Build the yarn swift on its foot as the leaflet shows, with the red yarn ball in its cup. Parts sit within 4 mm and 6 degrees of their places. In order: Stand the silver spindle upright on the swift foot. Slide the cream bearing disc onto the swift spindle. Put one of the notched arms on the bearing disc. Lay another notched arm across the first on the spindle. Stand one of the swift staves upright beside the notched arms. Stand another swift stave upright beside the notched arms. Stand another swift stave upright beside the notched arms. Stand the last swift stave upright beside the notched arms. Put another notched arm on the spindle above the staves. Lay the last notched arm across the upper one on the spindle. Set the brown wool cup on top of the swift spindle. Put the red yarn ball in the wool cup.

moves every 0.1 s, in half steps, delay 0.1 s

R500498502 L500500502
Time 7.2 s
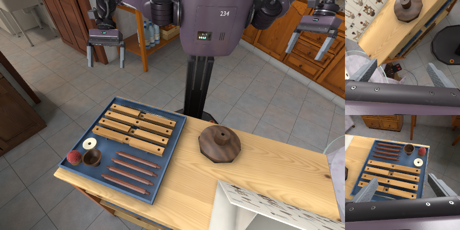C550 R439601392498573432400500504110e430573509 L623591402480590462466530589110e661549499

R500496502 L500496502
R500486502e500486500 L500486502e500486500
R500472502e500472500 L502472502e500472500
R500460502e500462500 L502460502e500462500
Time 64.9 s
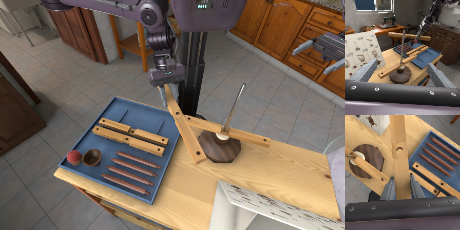C550 R504612357514592463406500466030e420539396 L616584382413526457456500590110e660534488

R584440513500534500500e633398411
R584442520500536498500e639390441
R583444524500536498500e637390470
R581444526498534500500e638392496
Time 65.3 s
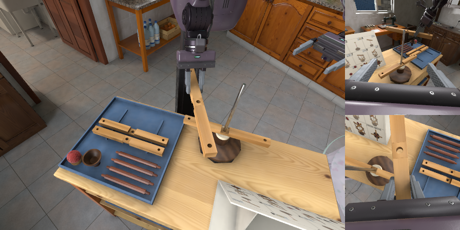C550 R523599360503592461400500493030e449518376 L617584382413526457456500590110e660533488

R579446529498532500500e631398522
R578448533500532498500e621408542
R574454532500532498500e611422553
R565466527498526498500e597440556
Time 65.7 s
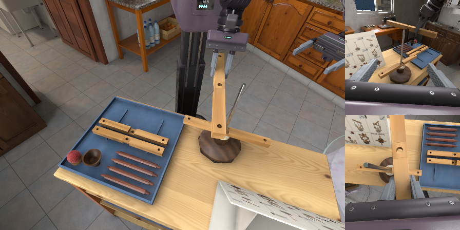C550 R542587366492592461402499519030e478495380 L617584382413526457456500590110e660534488

R555480519498518498500e580460551
R541492510500512500500e558480535
R527500505500506500500e541492520
R513504501500502498500e526494515
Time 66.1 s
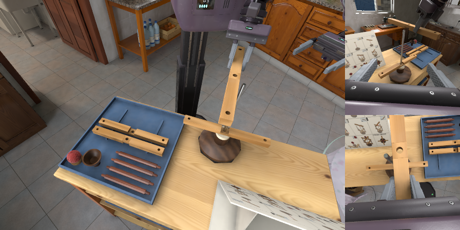C550 R553584370487592462405499532030e496485391 L617584382413525457456500590110e660534488

R504504499e517494513
R500502500
R498498502498500500500
hold
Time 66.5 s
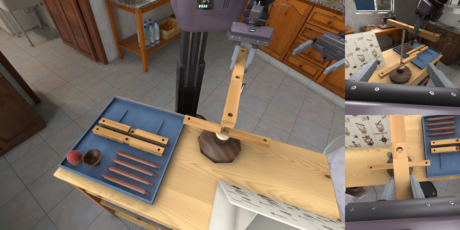C550 R555585369487592463405500533030e499484393 L617584382413526457456500590110e660533488

hold
hold
hold
R494498501
R493498504
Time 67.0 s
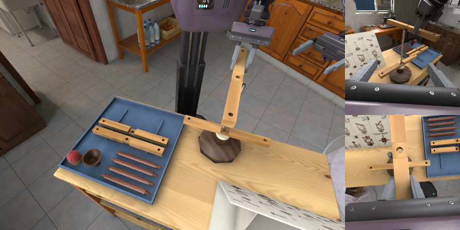C550 R555585369487592462405500533030e499484393 L617584382413526457456500590110e660533488

hold
R496498503
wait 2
R500498500
R504498499
